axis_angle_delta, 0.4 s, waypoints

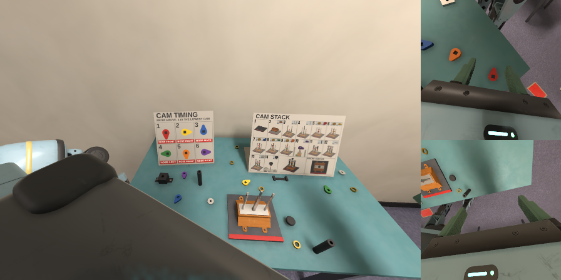R 446 -344 316, 1 1 -100, 42 -91 -1, 109. L 142 419 80, -26 -57 -78, -91 42 -1, 62. Base. Camera 91 39 598, 68 35 -65, 46 -89 0

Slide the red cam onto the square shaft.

right position: 0.0 0.0 0.0
left position: -0.3 0.8 -4.5; rotation: -0.65 0.32 0.69 4.8
base: 0.0 0.0 0.0
